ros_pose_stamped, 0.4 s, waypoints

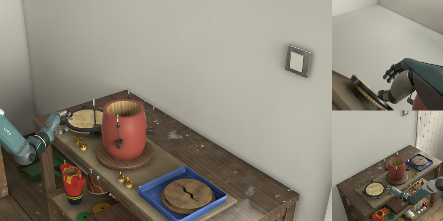R 608 208 84, 85 30 -44, 42 15 90, 31, tips 15 24 124, 24 70 125, 6 70 125. Base. Camera -134 -1314 1029, 56 68 -47, 78 -62 2
pose: {position: {x: 0.6084, y: 0.2080, z: 0.0837}, orientation: {x: 0.491, y: 0.692, z: 0.431, w: 0.306}}
gripper: {position: 0.0312}
thumb: {thumb_x: 0.0150, thumb_y: 0.0236, thumb_z: 0.1240}
index: {index_x: 0.0237, index_y: 0.0697, index_z: 0.1252}
middle: {middle_x: 0.0062, middle_y: 0.0698, middle_z: 0.1251}
base: {forward: 0.0000, left: 0.0000, turn_left: 0.000}

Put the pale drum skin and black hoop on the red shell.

pose: {position: {x: 0.6276, y: 0.2144, z: 0.0456}, orientation: {x: 0.480, y: 0.677, z: 0.455, w: 0.324}}
gripper: {position: 0.0308}
thumb: {thumb_x: 0.0156, thumb_y: 0.0239, thumb_z: 0.1237}
index: {index_x: 0.0237, index_y: 0.0698, index_z: 0.1252}
middle: {middle_x: 0.0062, middle_y: 0.0696, middle_z: 0.1250}
base: {forward: -0.0002, left: 0.0000, turn_left: 0.000}
